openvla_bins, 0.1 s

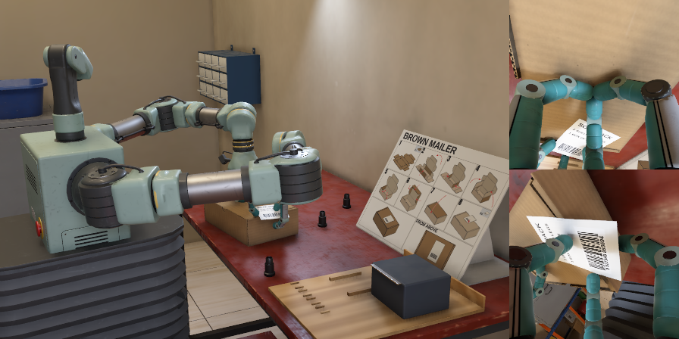R 40 118 1561, -18 71 68, -53 51 -68, 54, tips 0 -35 147, 30 18 146, -31 16 146. L -22 92 1687, 6 98 20, 27 -21 94, 2, tips 0 8 132, 8 -5 132, -9 -5 133. Base. Camera 604, -3 -96 -26

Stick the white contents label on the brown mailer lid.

128 128 128 128 128 128 95 128 128 128 128 128 128 128 128 128 137 126 132 128 128 128 9 128 128 128 128 128 128 128 128 128 128 128 128
